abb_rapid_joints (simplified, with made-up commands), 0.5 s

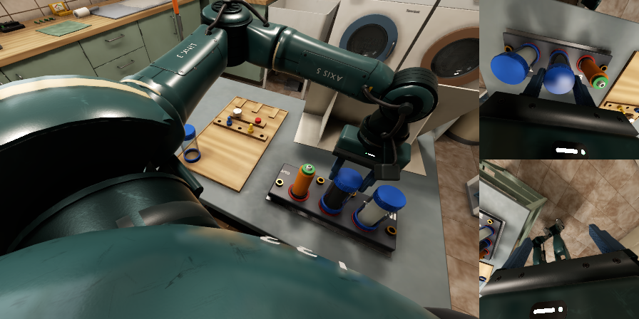R joints 0 122 12 124 -58 81 -123, 327 -336 295, 1 -1 -100, -38 -92 1, 110. L joints 95 32 -98 106 -87 84 92, 428 100 151, 0 0 -100, -32 95 0, 53. Torso joints 433. Base. Head 50 49. Camera 79 59 518, 42 50 -76, 76 -65 0
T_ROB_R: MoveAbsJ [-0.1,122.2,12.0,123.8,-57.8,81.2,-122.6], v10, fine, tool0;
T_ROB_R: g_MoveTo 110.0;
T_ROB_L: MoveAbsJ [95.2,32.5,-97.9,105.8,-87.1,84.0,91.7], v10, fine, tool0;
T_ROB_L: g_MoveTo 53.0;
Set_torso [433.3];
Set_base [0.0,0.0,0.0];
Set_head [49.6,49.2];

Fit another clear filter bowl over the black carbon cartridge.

T_ROB_R: MoveAbsJ [-0.1,122.2,12.0,123.7,-57.8,81.2,-122.7], v10, fine, tool0;
T_ROB_L: MoveAbsJ [94.9,32.2,-97.9,105.8,-87.3,84.3,27.9], v10, fine, tool0;
T_ROB_L: g_MoveTo 44.1;
Set_head [49.4,49.2];
